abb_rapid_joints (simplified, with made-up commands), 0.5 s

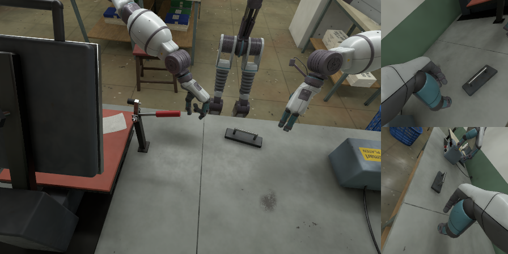R joints 75 73 -95 122 57 -29 -13, 515 -249 865, 24 -10 -97, 37 93 0, 20, tips 21 30 153, 23 86 154, 9 54 93. L joints 83 55 -89 124 46 -62 53, 573 127 947, -8 5 -100, -90 42 9, 40, tips 21 -28 153, 29 -88 155, 6 -88 154. Torso joints 539. Camera 1168 -258 1574, -63 -1 -78, -8 99 6
T_ROB_R: MoveAbsJ [75.1,72.5,-95.2,122.3,57.0,-29.1,-13.1], v10, fine, tool0;
T_ROB_R: g_MoveTo 20.4;
T_ROB_R: Set_thumb [20.8,29.6,153.0];
T_ROB_R: Set_index [22.6,86.2,154.5];
T_ROB_R: Set_middle [8.8,54.4,93.1];
T_ROB_L: MoveAbsJ [82.6,54.9,-89.3,123.7,45.6,-62.4,52.6], v10, fine, tool0;
T_ROB_L: g_MoveTo 39.7;
T_ROB_L: Set_thumb [21.0,-27.8,153.3];
T_ROB_L: Set_index [29.3,-87.7,155.0];
T_ROB_L: Set_middle [6.0,-88.1,154.2];
Set_torso [539.0];

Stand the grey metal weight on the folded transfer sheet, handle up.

T_ROB_R: MoveAbsJ [75.2,72.6,-95.2,122.4,56.9,-29.1,-13.0], v10, fine, tool0;
T_ROB_R: g_MoveTo 20.5;
T_ROB_R: Set_thumb [21.0,29.5,153.0];
T_ROB_R: Set_index [22.4,86.2,154.5];
T_ROB_R: Set_middle [8.8,54.4,93.2];
T_ROB_L: MoveAbsJ [82.7,55.3,-89.1,123.6,46.5,-61.6,51.7], v10, fine, tool0;
T_ROB_L: g_MoveTo 40.1;
T_ROB_L: Set_thumb [21.1,-27.6,153.3];
T_ROB_L: Set_index [29.3,-87.9,155.0];
T_ROB_L: Set_middle [6.0,-88.1,154.1];
